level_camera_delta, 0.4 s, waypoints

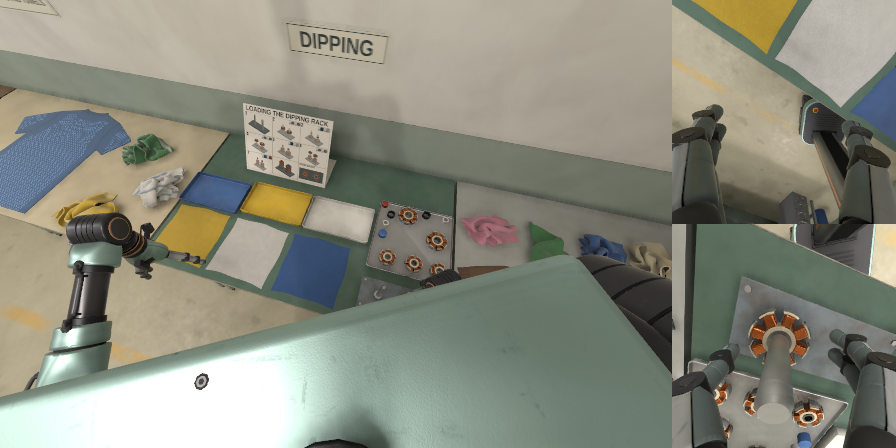R 271 800 133, 0 100 -1, -99 0 -11, 100, tips 0 -59 146, 12 57 147, -12 58 147. L -477 640 209, 0 100 0, 97 0 23, 126, tips 0 75 145, 12 -74 147, -12 -74 147. Base. Camera 874, 0 88 48, 100 0 0

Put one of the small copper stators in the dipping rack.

R500420500501500500499t500500500i500500500m500500500 L500500500 B500500500
